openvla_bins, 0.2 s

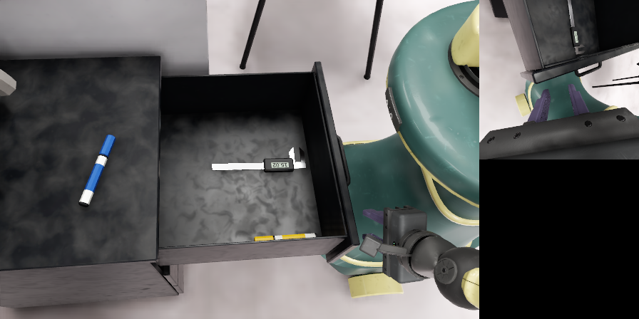R 241 122 693, -21 -12 97, -3 -99 -13, 36. Camera 803, 5 -43 -90

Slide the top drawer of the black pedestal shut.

128 128 129 128 128 128 83
